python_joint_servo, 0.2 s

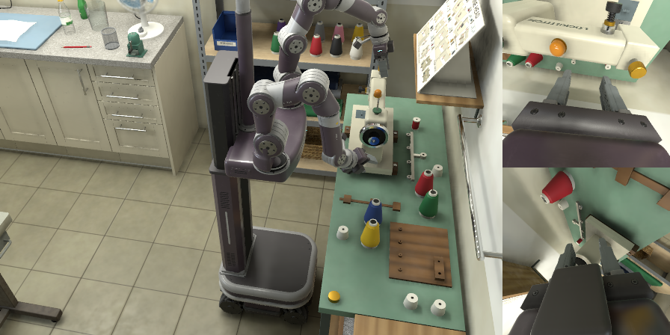R joints 1 -7 64 113 -54 -46 124, 395 -63 172, 54 58 -61, -68 -13 -72, 46. L joints 24 5 6 107 14 50 -35, 426 307 348, 27 -8 -96, 7 100 -6, 53. Torso joints 732. Base. Camera 317 -1484 1418, -18 72 -67, 98 21 -4
right.servo_j([0.016, -0.121, 1.118, 1.974, -0.950, -0.808, 2.166])
right.gripper.move(0.046)
left.servo_j([0.417, 0.086, 0.112, 1.871, 0.239, 0.864, -0.618])
left.gripper.move(0.053)
torso.move(0.732)
base.move(0.000, 0.000, 0.000)

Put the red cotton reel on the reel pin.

right.servo_j([-0.051, -0.130, 1.002, 2.062, -0.825, -0.631, 2.188])
left.servo_j([0.425, 0.099, 0.149, 1.846, 0.275, 0.798, -0.505])
left.gripper.move(0.056)
